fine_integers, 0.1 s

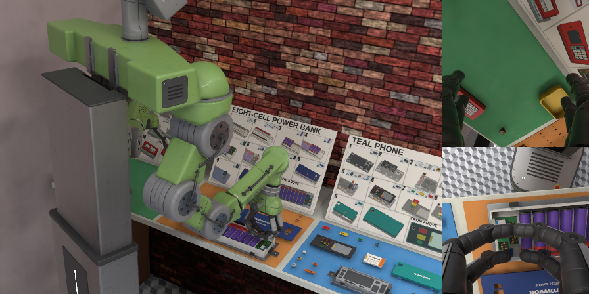R 362 -142 47, -17 -2 -99, -28 96 3, 0, tips 19 -8 130, 18 5 130, -18 13 131, -18 -13 131. L 338 456 111, 0 0 -100, 92 -39 0, 126, tips 18 74 147, 18 -74 147, -18 -74 147, -18 74 147. Base. Camera -628 -1095 1029, 58 68 -45, 77 -64 4
36172,-14192,4743,4310,-29391,-111,0,1851,-811,13012,1842,478,13018,-1842,1262,13087,-1842,-1287,13085,33795,45551,11088,26159,17366,-77,12610,1842,7400,14657,1842,-7408,14653,-1842,-7408,14653,-1842,7408,14653,0,0,0

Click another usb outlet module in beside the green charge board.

37088,-15754,3821,4967,-29329,129,0,1852,-672,12927,1842,225,12867,-1842,895,12921,-1842,-932,12934,33810,45551,11079,26161,17366,-82,12610,1842,7400,14657,1842,-7408,14653,-1842,-7408,14653,-1842,7408,14653,5,-2,-1
